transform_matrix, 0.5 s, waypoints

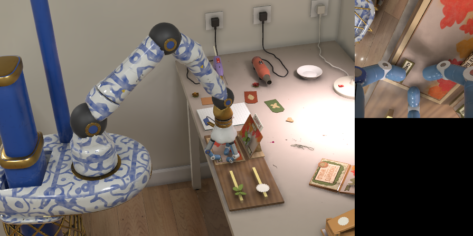R 476 180 15, 0 0 -100, 99 16 0, 27, tips 0 -21 131, 19 11 132, -19 11 132. Base. Camera 400 -1491 1292, -4 84 -55, 100 1 -6
matrix: -0.162 0.987 0.002 0.476 0.987 0.162 -0.003 0.180 -0.003 0.001 -1.000 0.015; gripper: 0.027; thumb: 0.000 -0.021 0.131; index: 0.019 0.011 0.132; middle: -0.019 0.011 0.132
base: 0.000 0.000 0.000

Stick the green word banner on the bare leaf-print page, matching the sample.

matrix: -0.162 0.987 0.006 0.478 0.987 0.162 -0.002 0.174 -0.003 0.005 -1.000 0.025; gripper: 0.033; thumb: 0.000 -0.027 0.134; index: 0.022 0.013 0.132; middle: -0.022 0.013 0.132
